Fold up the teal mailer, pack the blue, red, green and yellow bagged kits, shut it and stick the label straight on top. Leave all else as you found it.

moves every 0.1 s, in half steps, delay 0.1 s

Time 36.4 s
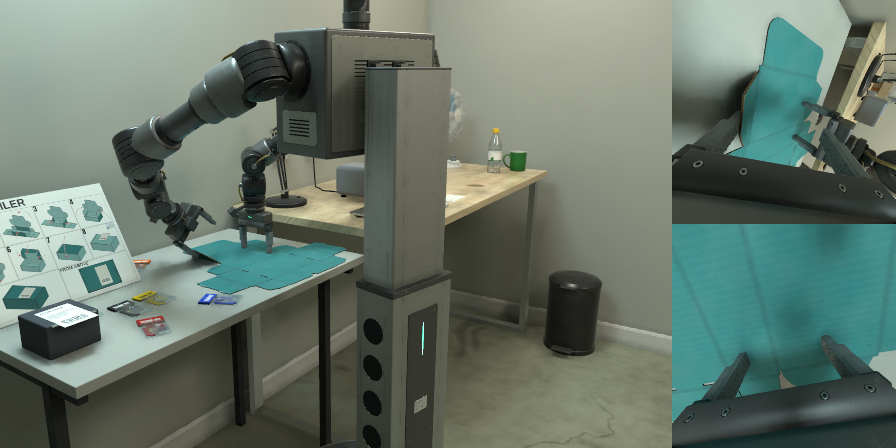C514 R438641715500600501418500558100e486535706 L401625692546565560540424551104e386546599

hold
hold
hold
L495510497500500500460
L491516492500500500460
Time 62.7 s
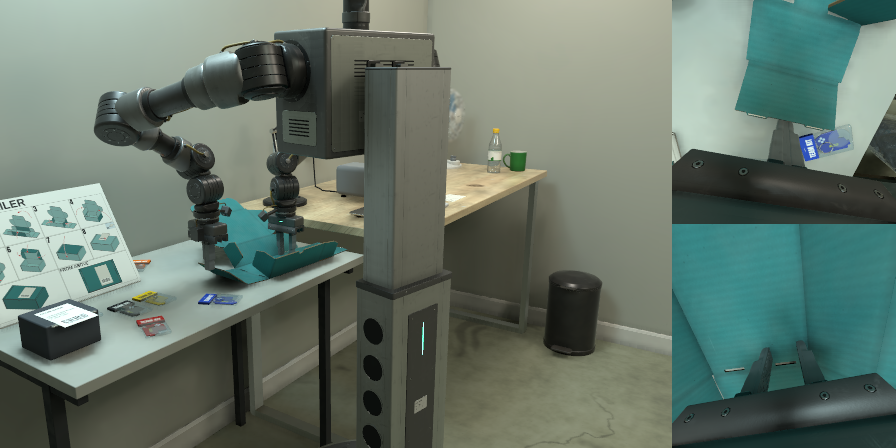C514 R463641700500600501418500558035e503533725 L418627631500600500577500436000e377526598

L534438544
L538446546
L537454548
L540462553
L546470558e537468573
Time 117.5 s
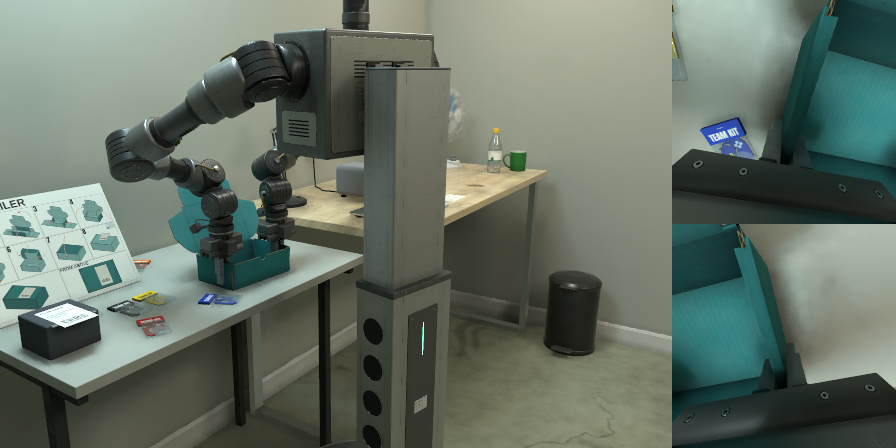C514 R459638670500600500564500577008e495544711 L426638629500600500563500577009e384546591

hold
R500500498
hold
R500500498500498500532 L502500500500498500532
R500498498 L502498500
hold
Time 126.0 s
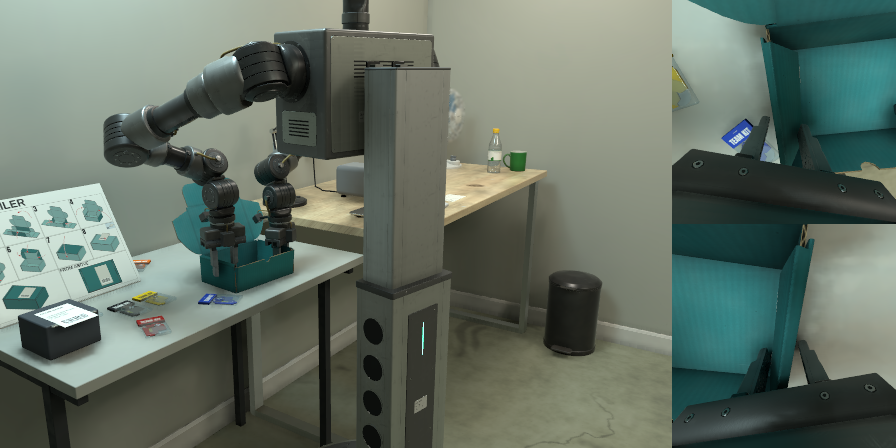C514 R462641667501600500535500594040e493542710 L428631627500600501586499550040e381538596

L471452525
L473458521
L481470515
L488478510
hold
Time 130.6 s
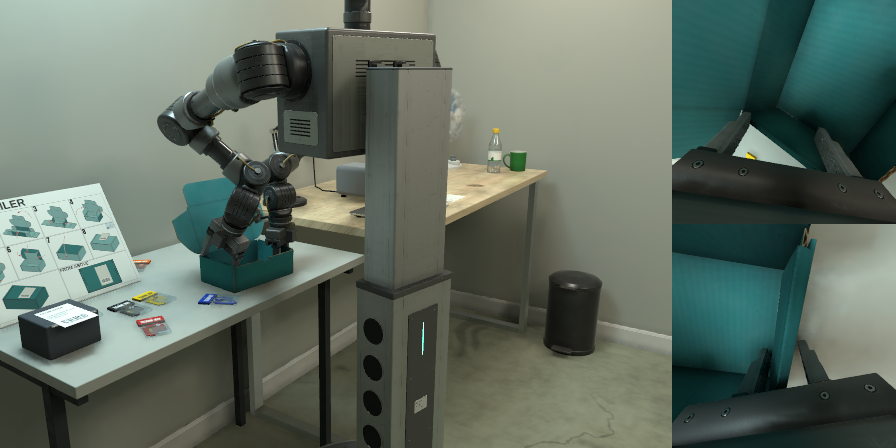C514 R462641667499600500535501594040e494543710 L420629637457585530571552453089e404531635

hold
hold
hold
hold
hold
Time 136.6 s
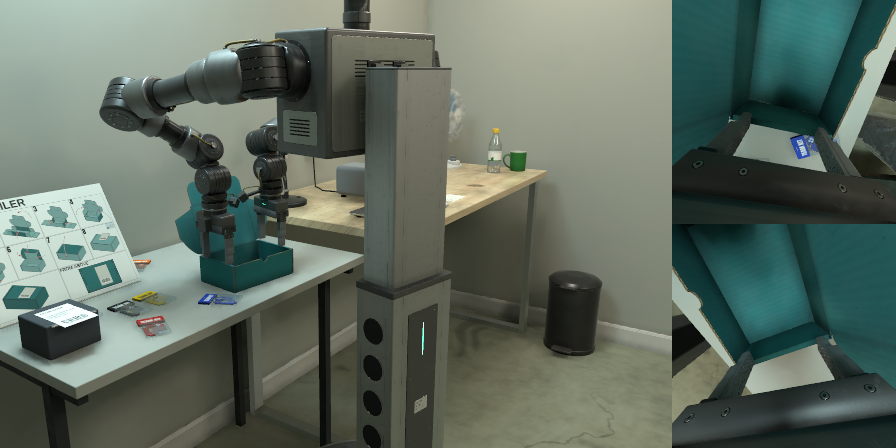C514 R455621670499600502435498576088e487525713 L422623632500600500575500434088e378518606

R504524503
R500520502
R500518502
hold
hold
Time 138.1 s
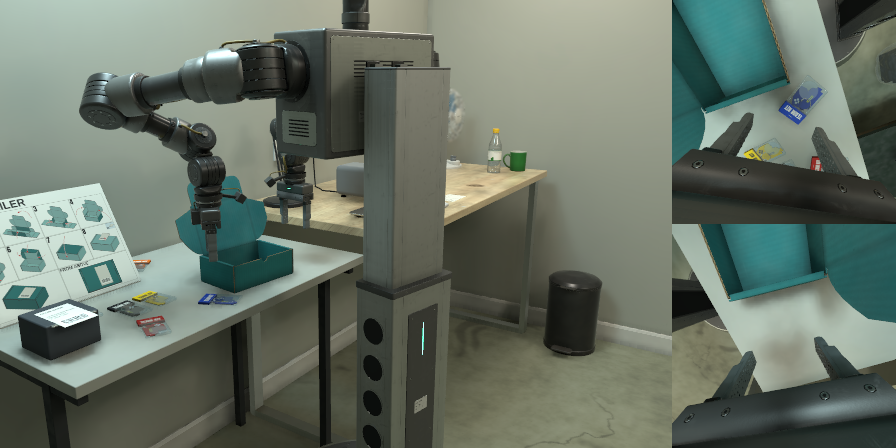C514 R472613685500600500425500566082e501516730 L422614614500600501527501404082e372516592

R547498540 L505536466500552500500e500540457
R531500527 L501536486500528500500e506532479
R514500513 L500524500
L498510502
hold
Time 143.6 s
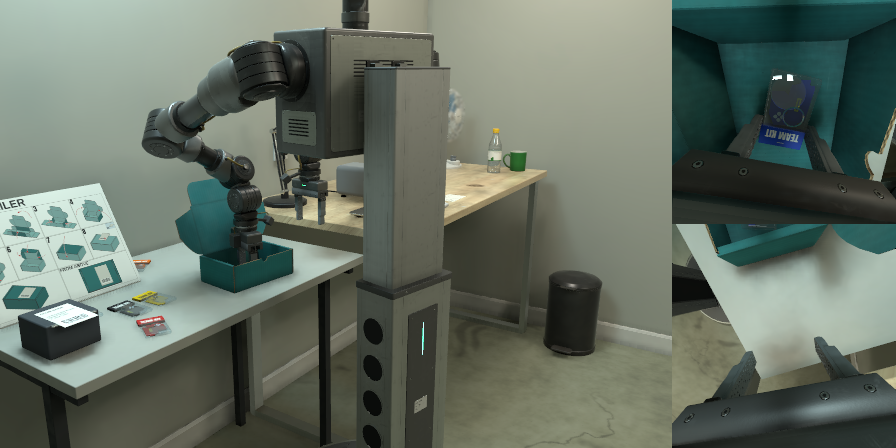C514 R483612694500600500425500566082e513514738 L439640651500600500556500417059e396537624

hold
hold
L500500498500500500523
hold
hold
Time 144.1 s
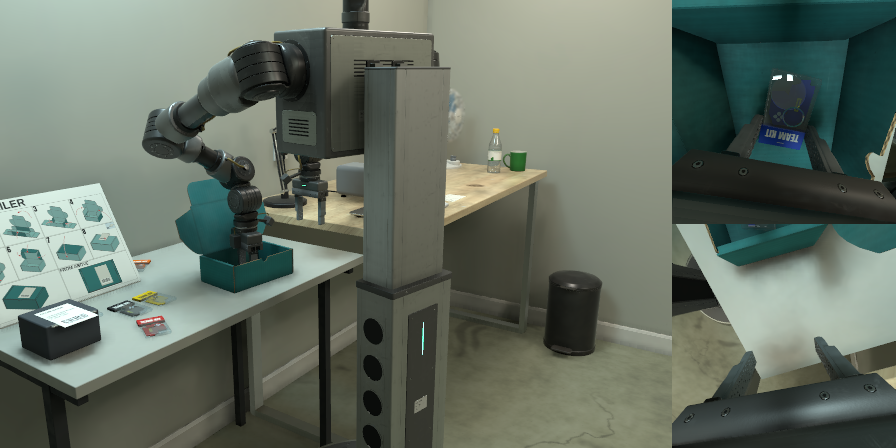C514 R483612694500600500425500566082e513514738 L439640651500600500556500417059e396537624

L500500500
hold
hold
L500472500500498500500
L500420500500496500500
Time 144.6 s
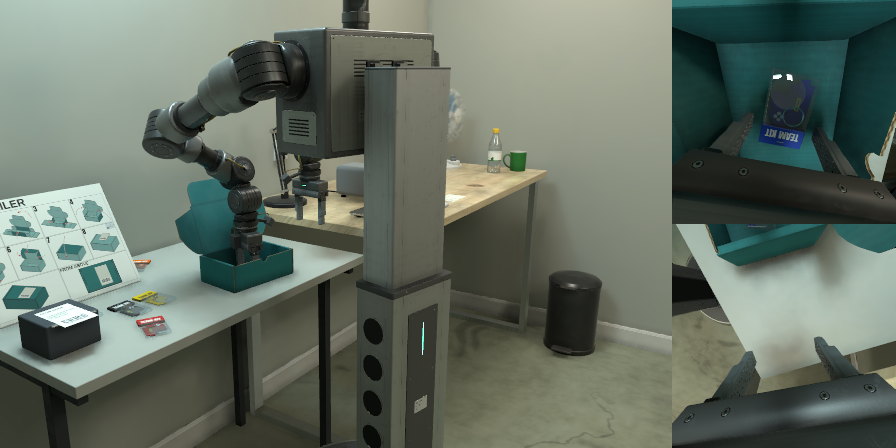C514 R483612694500600500425500566082e513514738 L440640651500600500556500417082e396538623

L494382489500484500500e463422501
L484378468500464500500e456418487
L472406437500448500500e449434461
L454444405500440500500e441464425
L443478385498440500500
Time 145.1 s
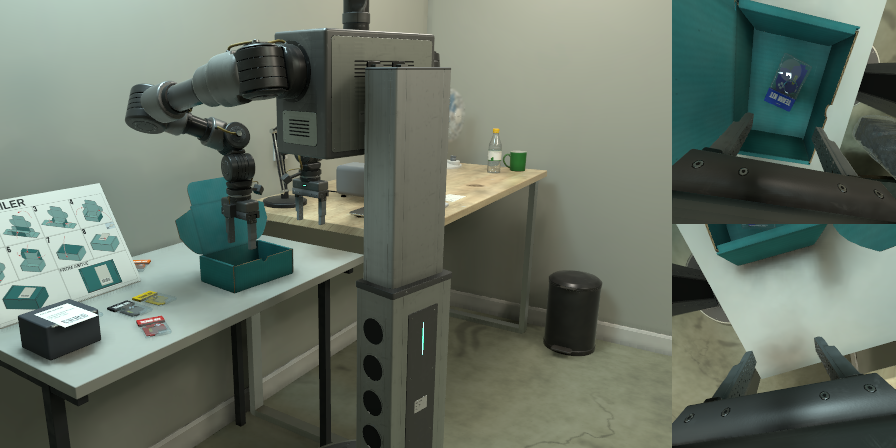C514 R483612694500600500425500566082e513514738 L436615643500600501575501434082e387522621

L439494374498440500500
L441500374498440498500
L441502374498440498500
L443502376500440500500e463490336
L441500374500442502500e477484326
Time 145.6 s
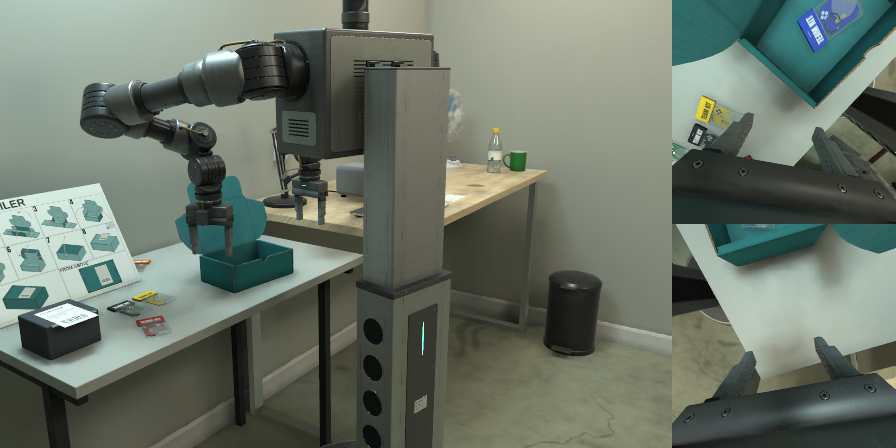C514 R483612694500600500425500566082e513514738 L423614616501600501597499476082e373521589

L443500376500442500500e496478316
L443500376498442500500e512474309
L443502376498442500500e530468308
L443502378500442500500e550460320
L445508385500452500500
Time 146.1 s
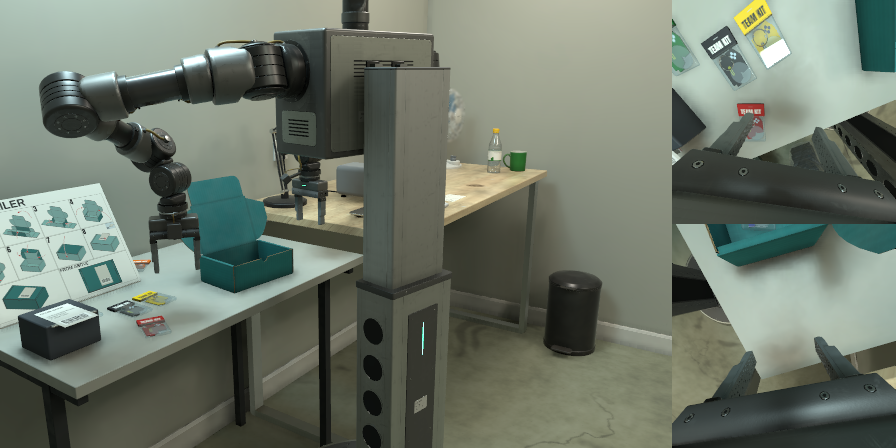C514 R483612694500600500425500566082e513514738 L406614581500600500595500531082e373515543

L456520404500472500500
L469532433500488500500
L484536468
L495528495
L500514502
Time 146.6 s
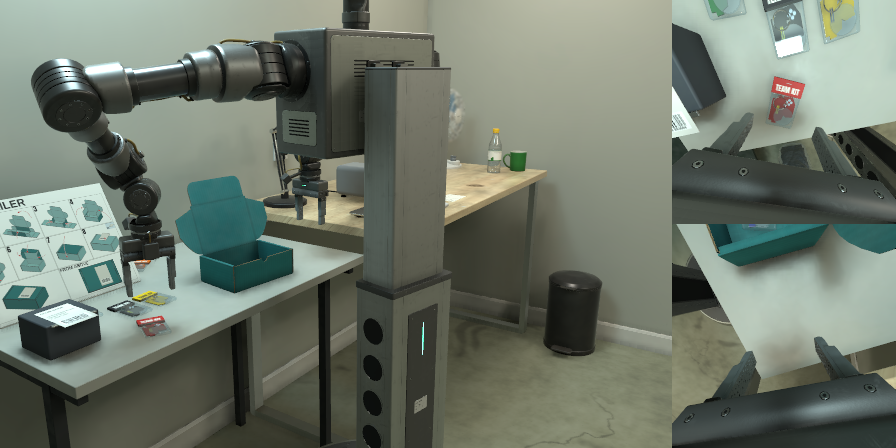C514 R483612694500600500425500566082e513514738 L398621564501600500588499548082e383510518

L500504502
hold
hold
L500532498
L500564500
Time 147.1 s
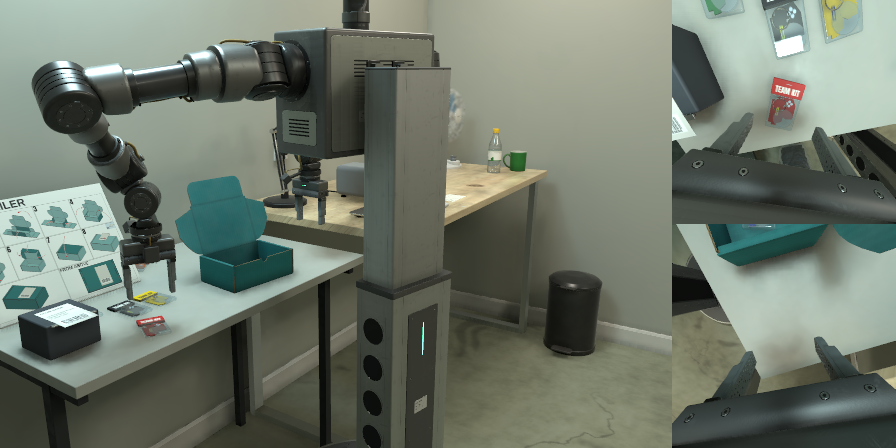C514 R483612694500600500425500566082e513514738 L398622564500600500588499548082e383511519

L500584500
L500578500
L502562498
L502538498
L500516500
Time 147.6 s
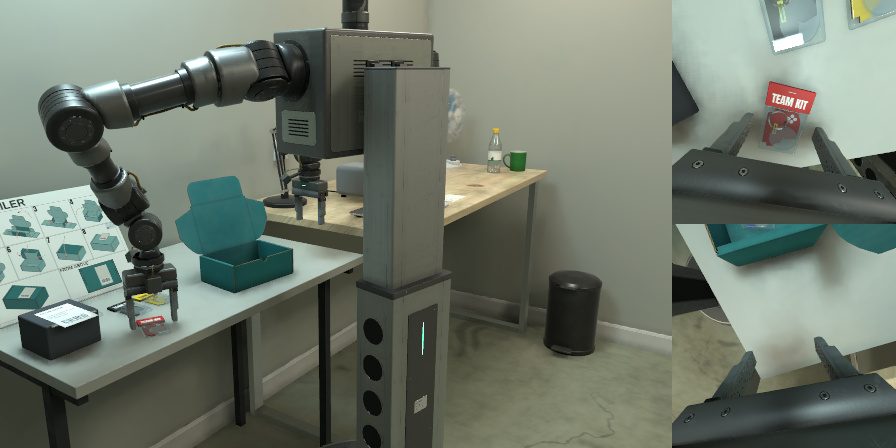C514 R483612694500600500425500566082e513514738 L398639564501600500588499548082e380520527

hold
hold
hold
L500500500
L500500500500500500471
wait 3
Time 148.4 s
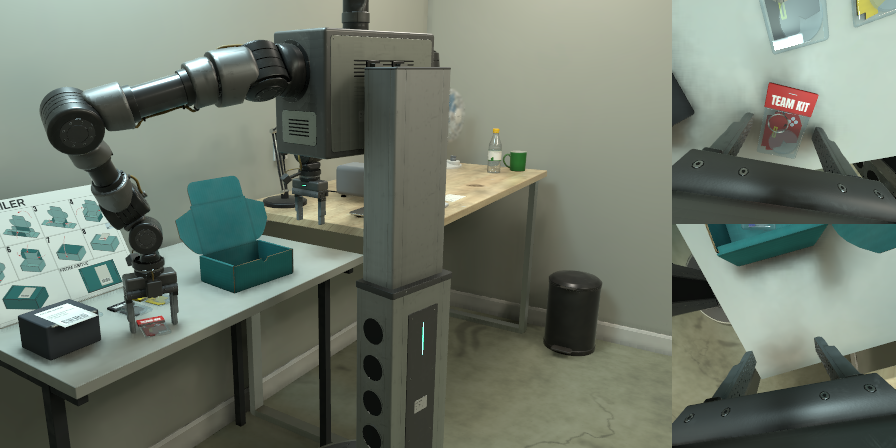C514 R483612694500600500425500566082e513514738 L398642564500600500588499548078e380522528

hold
hold
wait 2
L500482500500500500504
L502462500
L503440505
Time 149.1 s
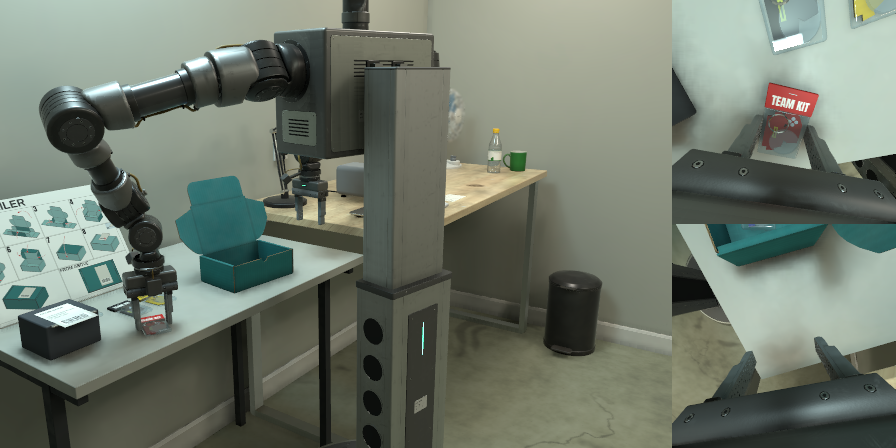C514 R483612694500600500425500566082e513514738 L398639564500600500588500548057e380521528

L511430516500504500500
L525426548500514500500
L540432577500526500500
L550442600500532500500
L554454609498534500500
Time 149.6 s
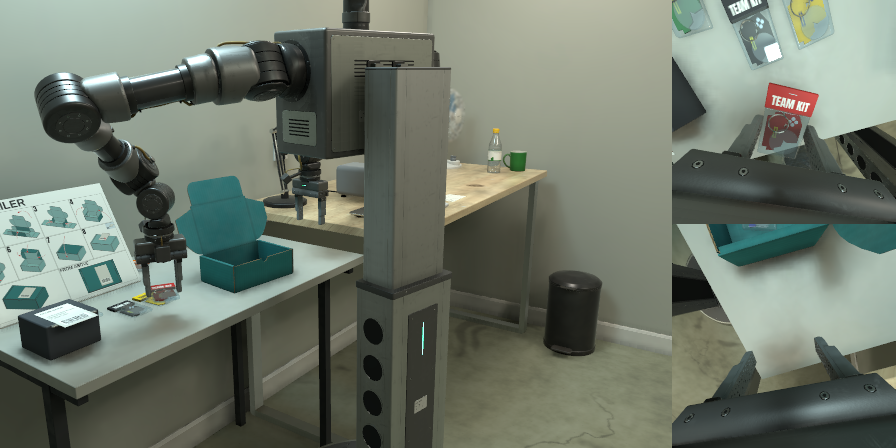C514 R483612694500600500425500566082e513514738 L404622574500600501593499538057e379516527

L557462613498534500500
L557468613500536502500e468518683
L557476613500536502500e484510693
L555482615500534500500
L554488617498534500500
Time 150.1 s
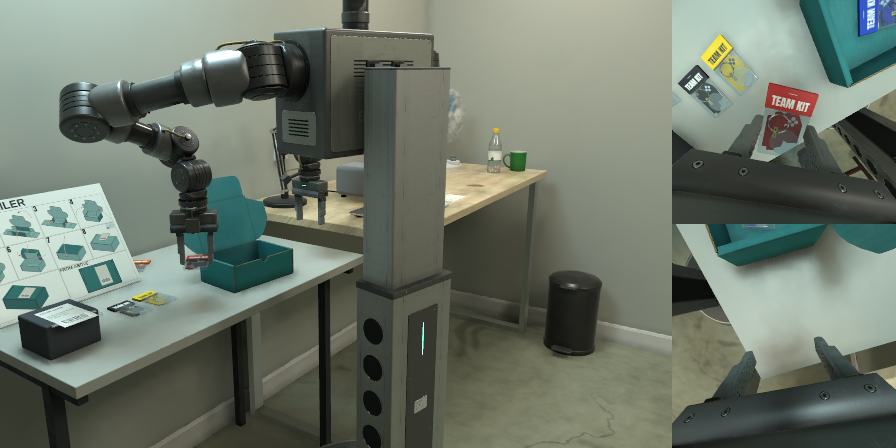C514 R483612694500600500425500566082e513514738 L416615599500600501599500511057e370520567

L554492619500534500500
L556496617500534500500e544486660
L554496617500534500500e547474644
L552496616500534500500e556480627
L553504614500534500500e559496605
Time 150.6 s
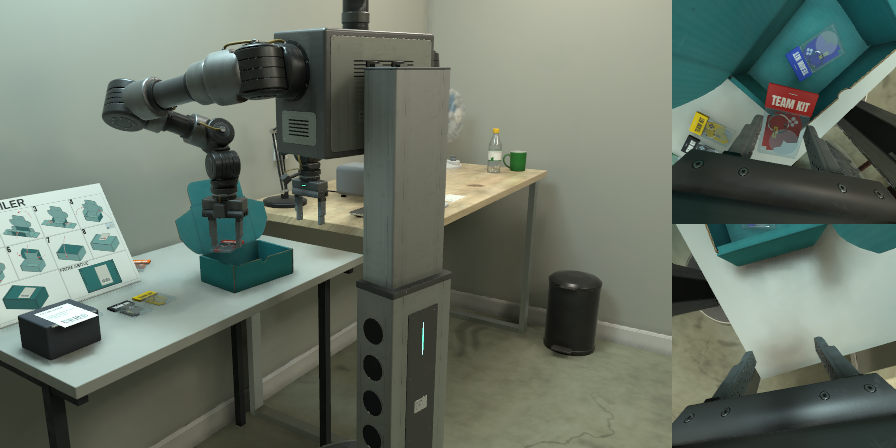C514 R483612694500600500425500566082e513514738 L431613632500600500598500479057e379519608

L546536599502534500500e557522581
L534572576502532500500e549554549
L518606540502520498500e540588512
L506614513502508498500
L498590498502502500500
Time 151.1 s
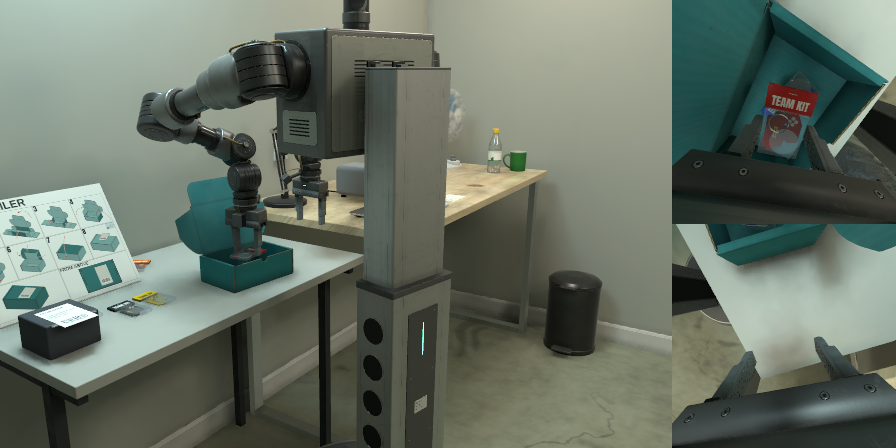C514 R483613694500600500425500566082e513514738 L440625651500600500590500456057e392527625

L496552497
L498524498
hold
hold
hold
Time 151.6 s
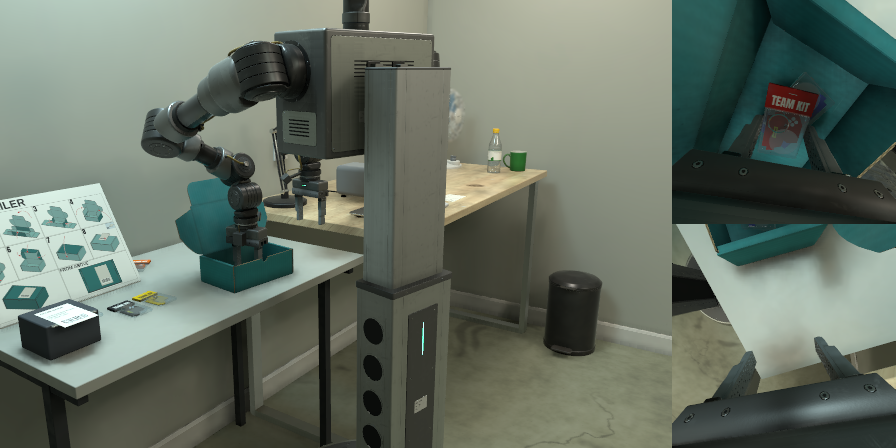C514 R483612694500600500425500566082e513514738 L440638651500600501590500456057e395537623

hold
L500500498500500500525
hold
hold
hold
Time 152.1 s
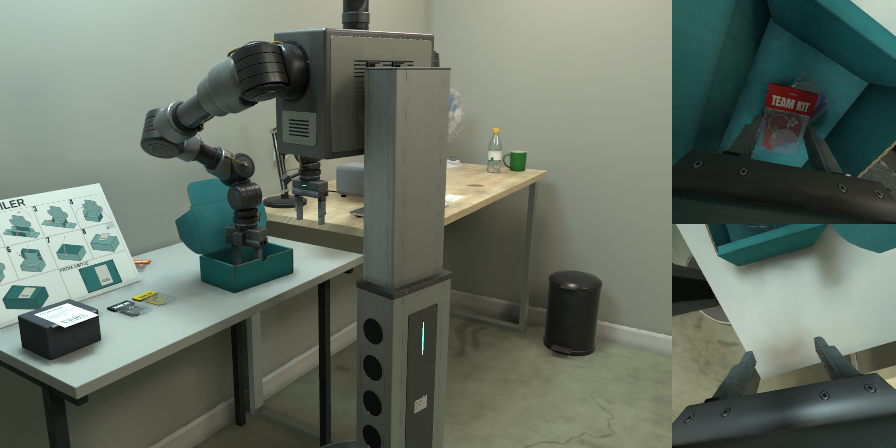C514 R483612694500600500425500566082e513514738 L440638651500600501590500456064e395537623

hold
hold
L500472500
L500424500
L492392490500510500500
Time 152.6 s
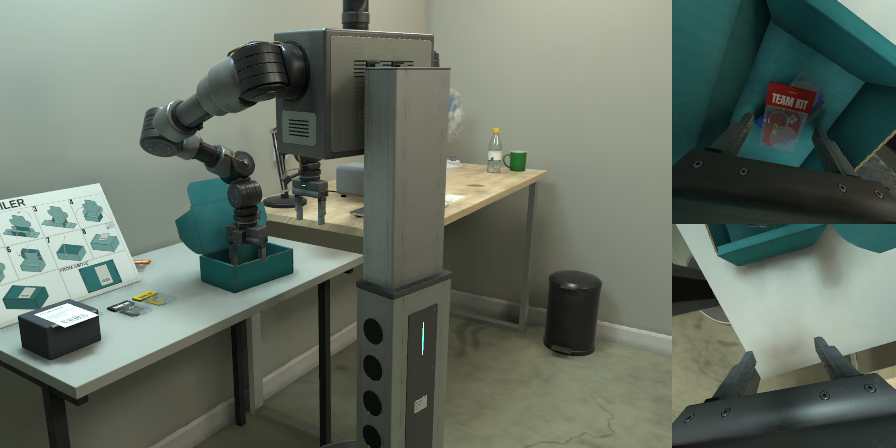C514 R483612694500600500425500566082e513514738 L440635651500600501590500456082e394536623

L479388471500530500500e459414490
L458414443500548500500e449424461
L439450418498556500500e439446429
L424482401498558500500e435470397
L419496396498558500500
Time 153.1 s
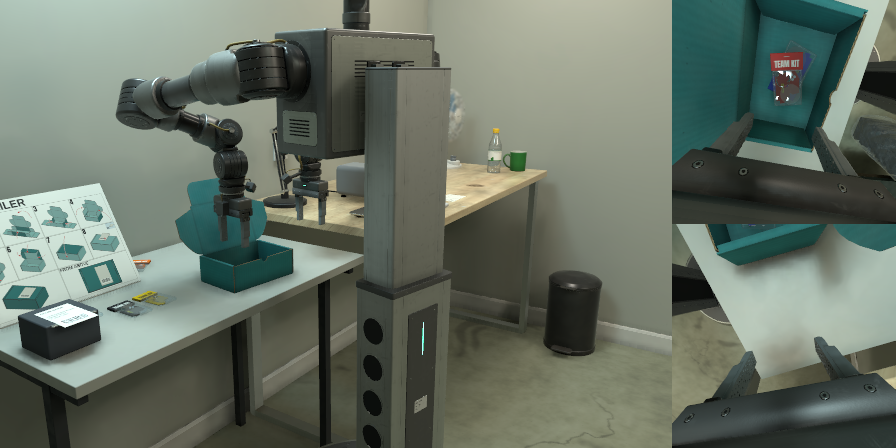C514 R483613694500600500425500566082e513514738 L433614641500600501574501433082e383519616

L415500404500558500500
L409500413500558500500
L400500421500560500500
L391500433500560500500e478470367
L385500440500560502500e487466383
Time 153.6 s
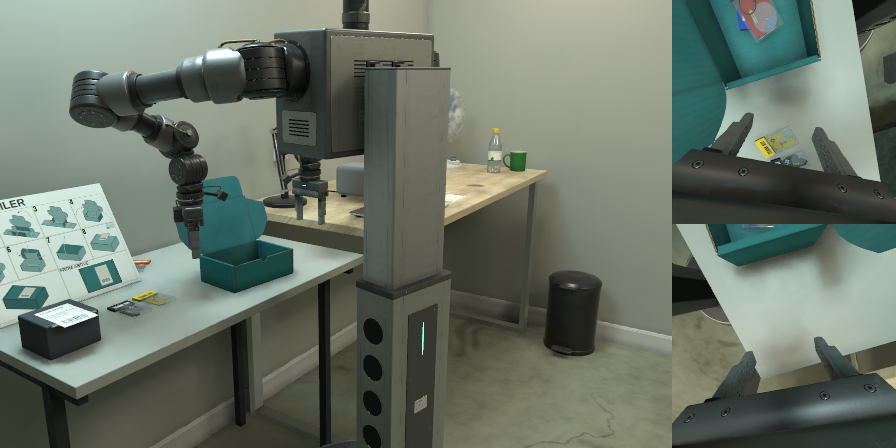C514 R483612694500600500425500566082e513514738 L408614616501600500527500404082e370514582

L382500446500560502500
L386500447500558500500
L384500446500560500500
L386500447500558500500
L382500446502560502500
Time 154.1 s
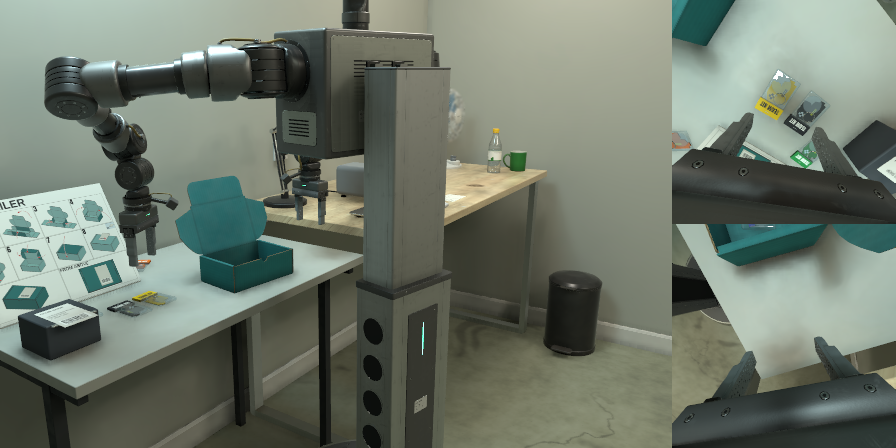C514 R483612694500600500425500566082e513514738 L378614603501600500476500403082e369508556

L384500446502558502500
L382502446500556502500
L393508452500544500500
L412522460
L442532472
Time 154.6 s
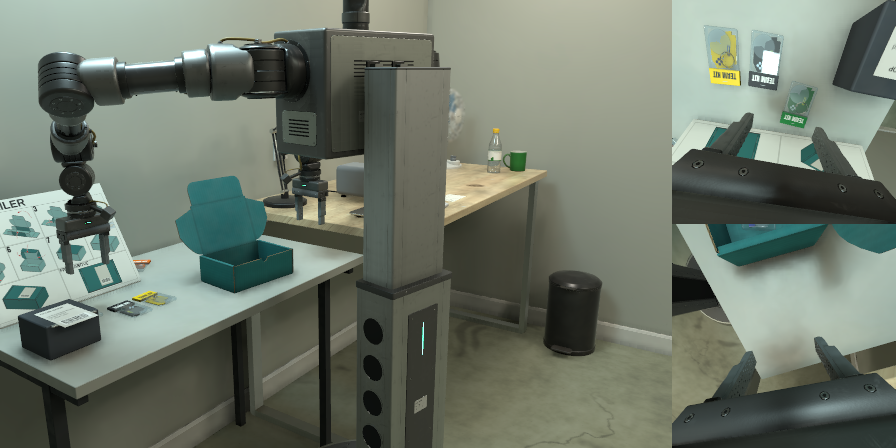C514 R483612694500600500425500566082e513514738 L352615591501600500439501421082e371506547

L470536486
L493528496500500502500
L502514500
hold
hold
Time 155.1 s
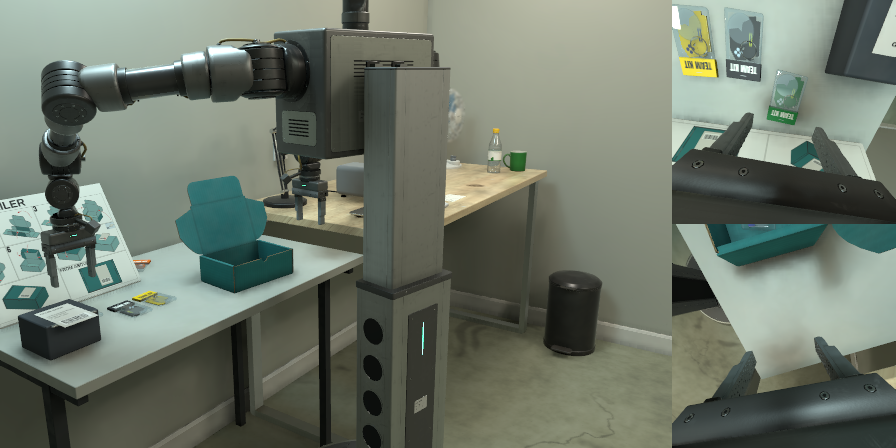C514 R483612694500600500425500566082e513514738 L345622587501600500437501422082e370510550

hold
L500500500
hold
L502504498
L510532490
L516562481
L514582482
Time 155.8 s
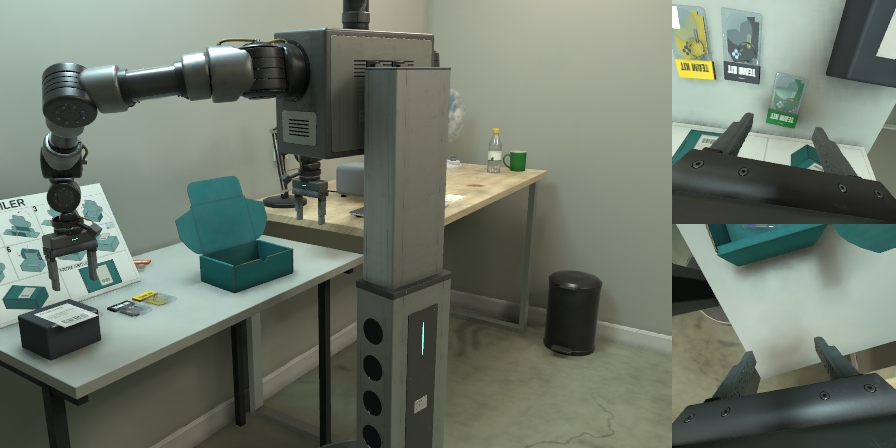C514 R483612694500600500425500566082e513514738 L346626586501600500437501422082e371511550

L508582491
L504562499
L502540500
L500518500
hold
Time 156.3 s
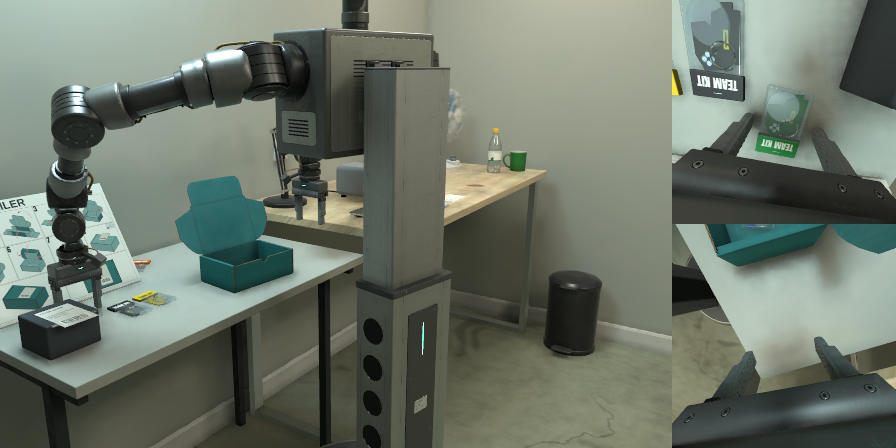C514 R483612694500600500425500566082e513514738 L347641584501600500437501422082e372522554

hold
hold
hold
L502498500500500500471
hold
hold
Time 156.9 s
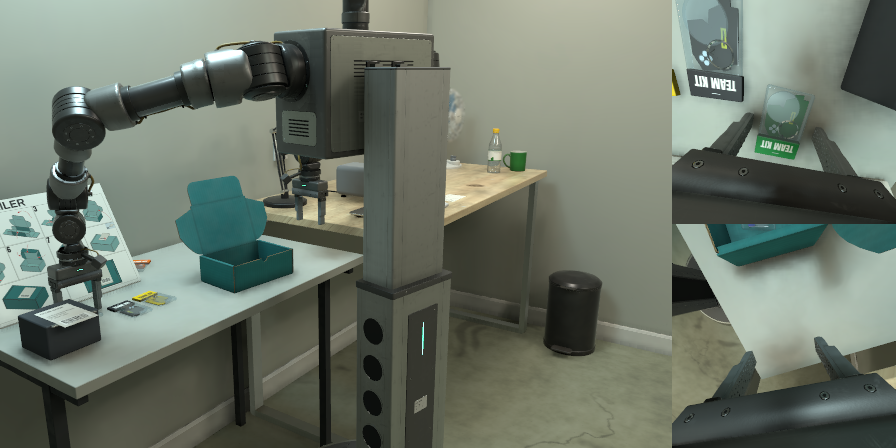C514 R483612694500600500425500566082e513514738 L347642584500600500437501422082e372522554

L500500500
hold
hold
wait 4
L500482500500500500504
L502462500
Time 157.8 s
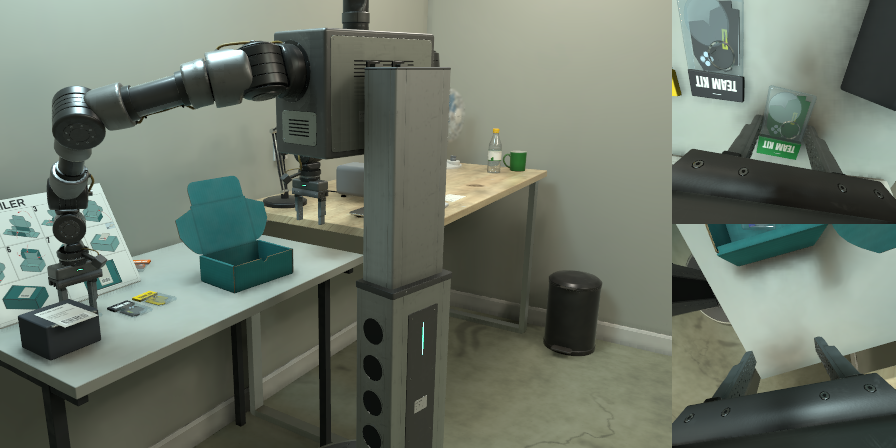C514 R483612694500600500425500566082e513514738 L347641584500600500437501422057e372522554

L507440504
L520430510500498500500
L553434529500486500500
L585448545500472500500
L607462556498464500500
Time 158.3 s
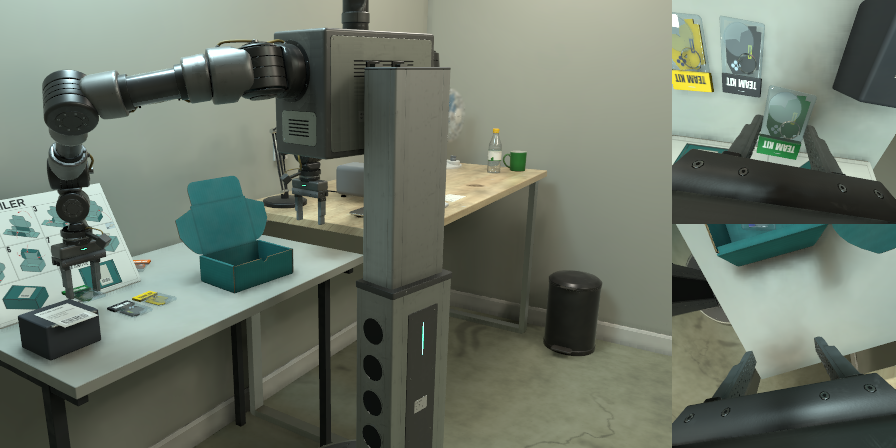C514 R483612694500600500425500566082e513514738 L352628586500600501440501420057e371514548

L612472561498460498500
L616478562500458498500
L616480562500458498500
L615480560500458498500
L617480560500458498500
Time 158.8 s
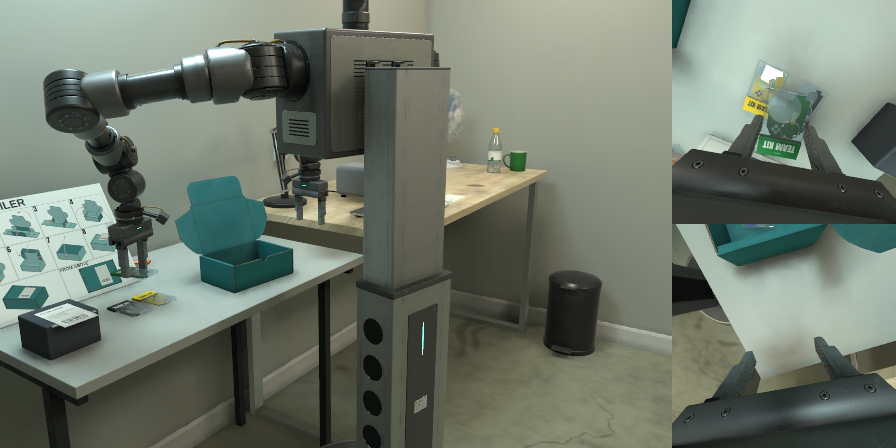C514 R483612694500600500425500566082e513514738 L380620601500600501470501405057e370514552

L617480560500458500500
L614480561498460500500e502520615
L611482567498460500500e507508638
L606482572498458498500e521504649
L600484583500456500500e533508651
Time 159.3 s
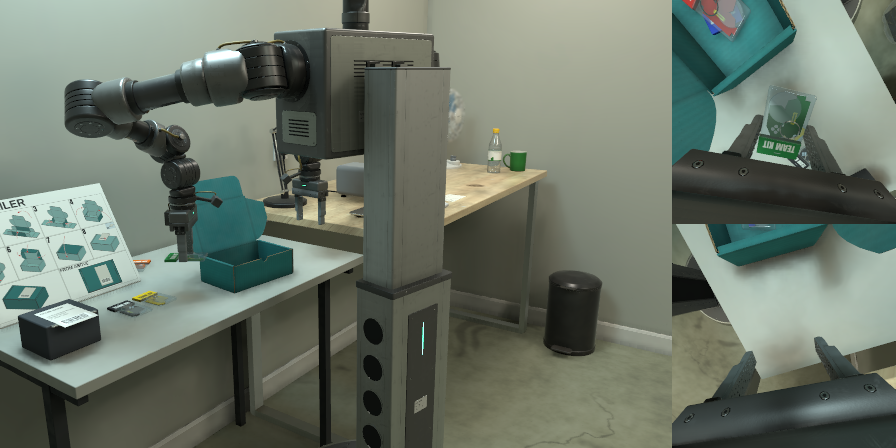C514 R483612694500600500425500566082e513514738 L408615617500600501505501400057e370519577

L592488592500458500500e544508645
L586492601500458500500e555498645
L578498599500460498500e564498629
L571522594500460498500
L560554579500464500500
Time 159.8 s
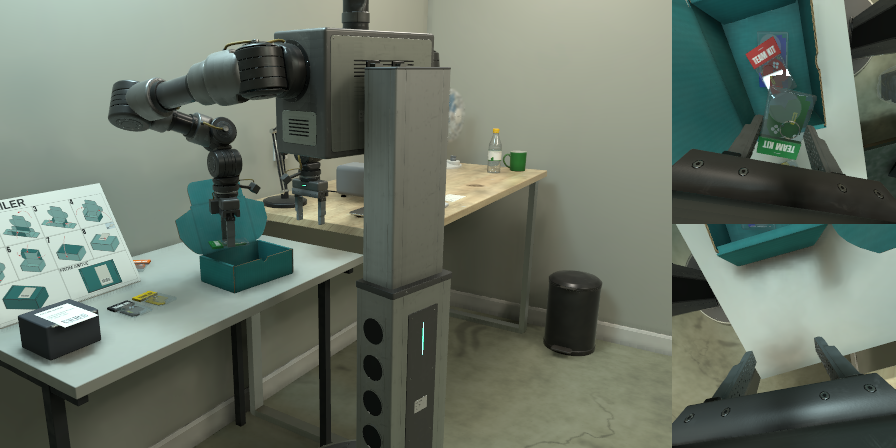C514 R483613694500600500425500566082e513514738 L431613640500600500540500408057e382520614

L537592550500476500500
L514610521
L500592502
L497552495e508532489
L496522497e503510496
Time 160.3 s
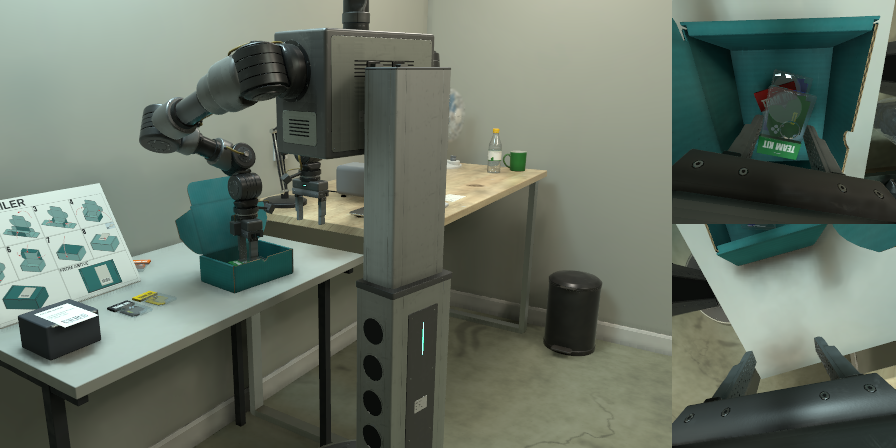C514 R483613694500600500425500566082e513514738 L440631651500600499555499417057e394535623

hold
hold
hold
hold
L500500498500500500515
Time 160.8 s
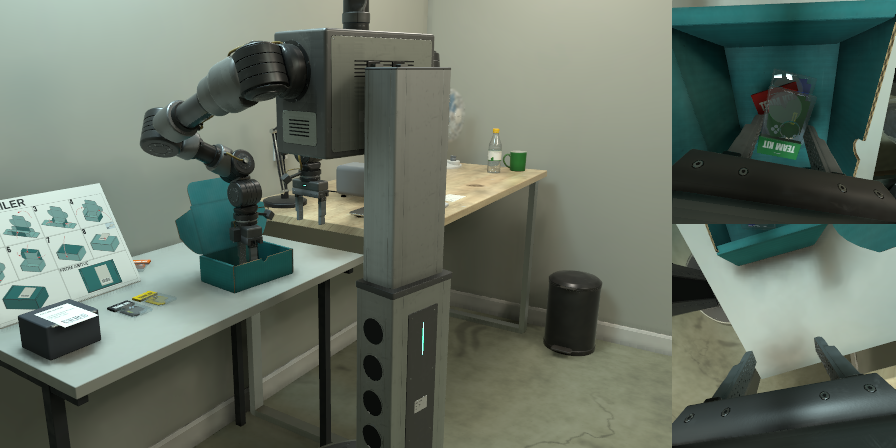C514 R483612694500600500425500566082e513514738 L440636651500600500555500417057e394537622

hold
hold
hold
L500470500500502500500
L498420498500508500500
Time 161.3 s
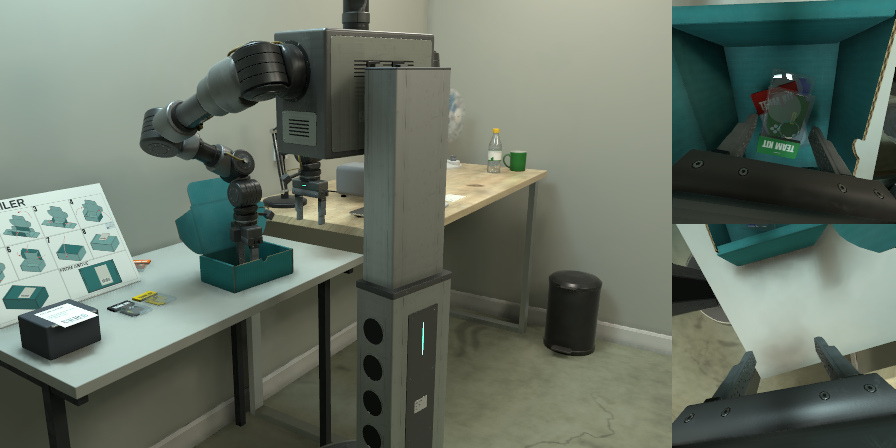C514 R483612694500600500425500566082e513514738 L440636651500600500555500417072e394537622

L485390483500522500500
L465398452500540500500
L442430421500552500500e436432434
L426466400500556500500
L414490391498558500500
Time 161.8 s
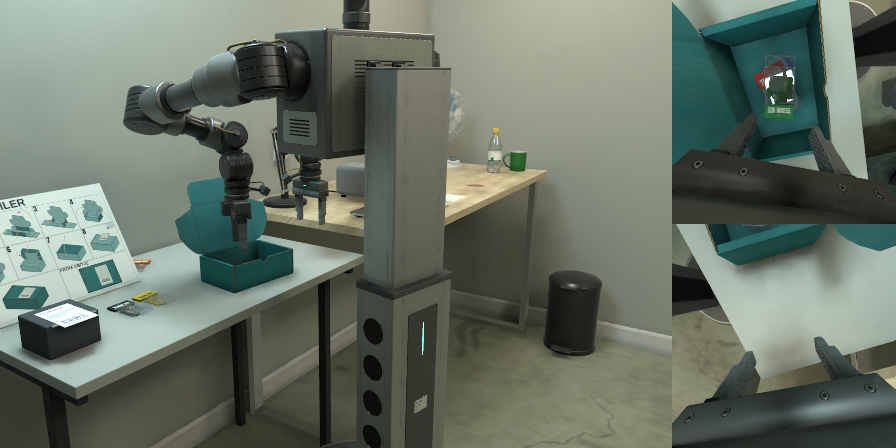C514 R483613694500600500425500566082e513514738 L434615643500600501534501406072e384521617

L407500396498556500500
L398500410500556500500
L386500426500556500500e463470356
L377500443500556500500e477466371
L368500455500558500500e487468389
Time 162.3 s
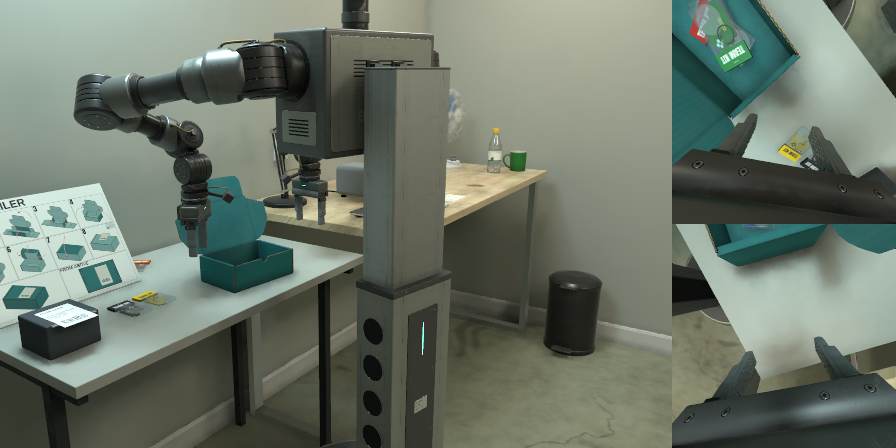C514 R483612694500600500425500566082e513514738 L412614621500600501490501400072e370515582

L379508464500550500500e495482411
L396522471500534500500e500494441
L429532480500518502500e502508470
L464536489500508502500e502512492
L492528498
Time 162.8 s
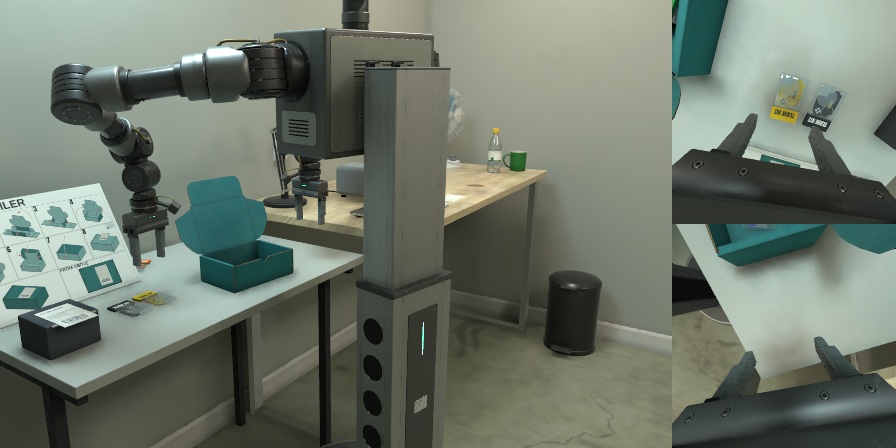C514 R483612694500600500425500566082e513514738 L382618610501600500452500412072e369511563

L502516502
hold
hold
hold
L512530490500502500500
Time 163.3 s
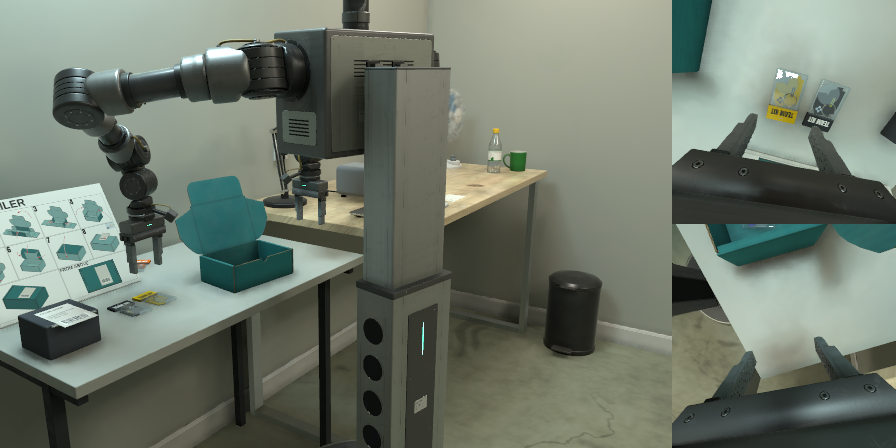C514 R483612694500600500425500566082e513514738 L381622610500600500451500413072e369513564

L524562484
L524584484500502500500
L514582493502502500500
L507564497
L502542498
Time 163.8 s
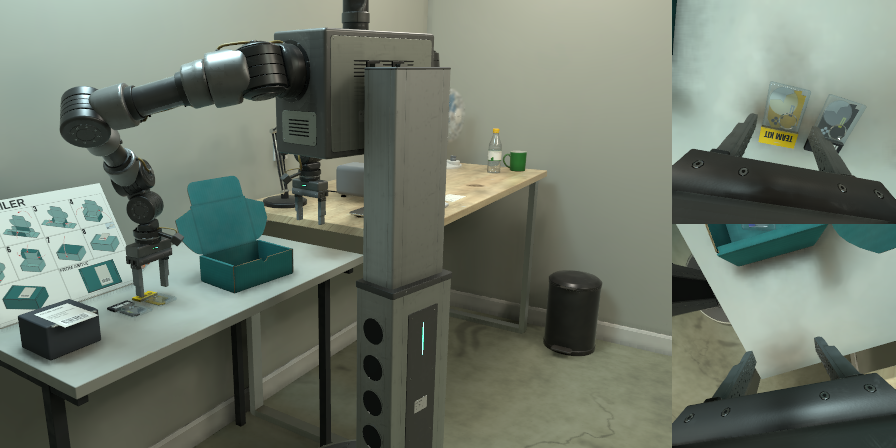C514 R483612694500600500425500566082e513514738 L385636608500600500450500413072e371523566

L502516500
hold
L500500500
hold
L500500500
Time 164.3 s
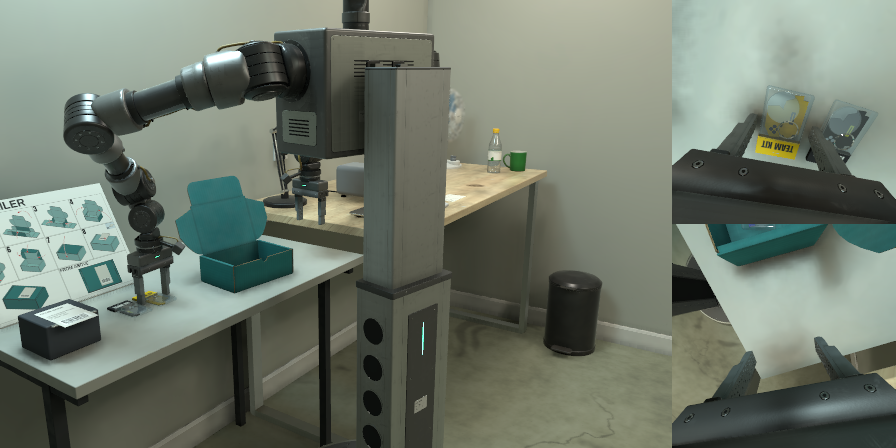C514 R483612694500600500425500566082e513514738 L385641608500600501450501414072e372526567

L502498500500500500481
hold
hold
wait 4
L500500500
hold
